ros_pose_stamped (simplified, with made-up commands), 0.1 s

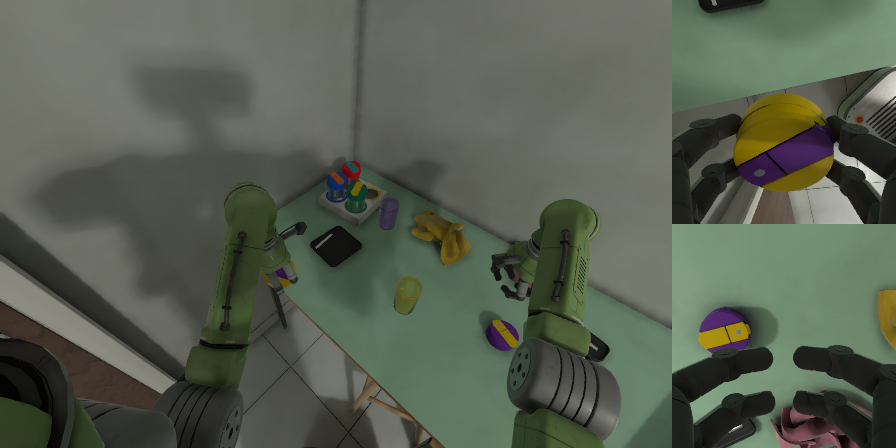R 566 -364 157, 8 3 -100, 95 30 9, 13, tips 18 -15 131, 18 14 131, -18 14 130, -18 -15 131. L 476 201 225, 18 1 -98, -75 -65 -14, 61, tips 19 38 146, 18 -40 146, -18 -37 146, -18 37 146. Base. Camera 112 9 801, 68 10 -73, 14 -99 0
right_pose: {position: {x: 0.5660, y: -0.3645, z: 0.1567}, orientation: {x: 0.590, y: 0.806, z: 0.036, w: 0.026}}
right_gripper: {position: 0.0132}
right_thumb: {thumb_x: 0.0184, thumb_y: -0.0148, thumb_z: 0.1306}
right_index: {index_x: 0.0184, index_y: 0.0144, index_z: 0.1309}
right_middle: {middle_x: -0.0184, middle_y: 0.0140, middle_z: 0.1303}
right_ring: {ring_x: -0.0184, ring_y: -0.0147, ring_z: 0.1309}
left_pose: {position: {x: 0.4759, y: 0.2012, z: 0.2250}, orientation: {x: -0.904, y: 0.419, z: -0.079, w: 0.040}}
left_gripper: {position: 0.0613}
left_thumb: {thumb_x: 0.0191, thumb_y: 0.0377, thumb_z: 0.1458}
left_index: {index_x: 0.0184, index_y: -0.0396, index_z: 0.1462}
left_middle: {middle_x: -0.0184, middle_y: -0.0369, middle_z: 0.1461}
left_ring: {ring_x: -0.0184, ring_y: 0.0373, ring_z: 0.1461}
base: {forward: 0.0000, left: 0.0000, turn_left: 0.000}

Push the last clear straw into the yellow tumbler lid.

right_pose: {position: {x: 0.5658, y: -0.3640, z: 0.1569}, orientation: {x: 0.590, y: 0.806, z: 0.035, w: 0.027}}
right_gripper: {position: 0.0134}
right_thumb: {thumb_x: 0.0184, thumb_y: -0.0147, thumb_z: 0.1307}
right_index: {index_x: 0.0184, index_y: 0.0147, index_z: 0.1310}
right_middle: {middle_x: -0.0184, middle_y: 0.0142, middle_z: 0.1305}
right_ring: {ring_x: -0.0184, ring_y: -0.0149, ring_z: 0.1310}
left_pose: {position: {x: 0.4757, y: 0.2016, z: 0.2251}, orientation: {x: -0.904, y: 0.419, z: -0.079, w: 0.040}}
left_gripper: {position: 0.0466}
left_thumb: {thumb_x: 0.0179, thumb_y: 0.0006, thumb_z: 0.1328}
left_index: {index_x: 0.0204, index_y: 0.0154, index_z: 0.1201}
left_middle: {middle_x: -0.0164, middle_y: 0.0141, middle_z: 0.1231}
left_ring: {ring_x: -0.0164, ring_y: -0.0147, ring_z: 0.1231}
base: {forward: 0.0173, left: 0.0052, turn_left: 0.115}
